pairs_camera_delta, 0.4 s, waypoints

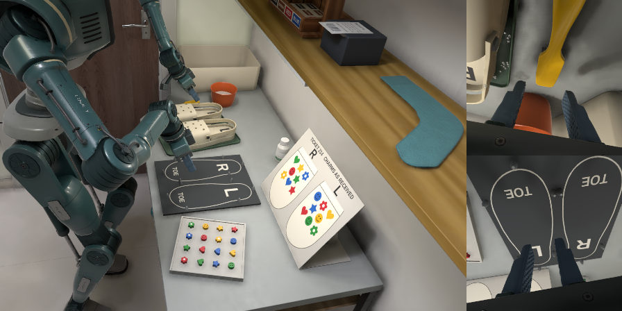R -130 26 1178, 27 67 70, -34 -61 72, 28. L -165 -250 1626, 35 55 76, -50 -57 65, 48. Base. Camera 868, 10 -79 -61

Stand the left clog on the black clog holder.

R: position x=+37 y=+51 z=-81 rotation rx=-4.2 ry=+15.9 rz=+25.0 | L: position x=+22 y=-31 z=-71 rotation rx=-3.5 ry=-1.6 rz=+6.0 grip=-24 | base forward=+0 left=+0 turn_left=+0.0
